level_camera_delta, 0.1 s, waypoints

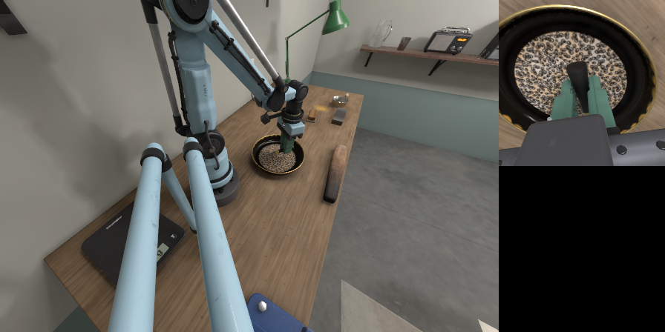R 137 407 487, 1 100 0, 32 0 -95, 18. Camera 468, 0 72 69, 100 0 0

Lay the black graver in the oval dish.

R496502521501493500483
